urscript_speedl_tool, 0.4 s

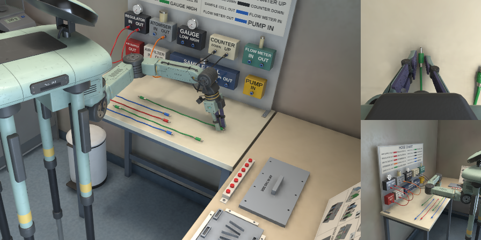R 251 962 1465, 32 95 -4, -52 14 -84, 20. Base. Camera 984, 4 54 84, 100 -8 0

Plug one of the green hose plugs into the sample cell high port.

speedl(in_tool([-0.001, 0.000, 0.004, 0.00, 0.00, 0.00]), a=5)
rq_move(255)
set_base([0.000, 0.000, 0.000])
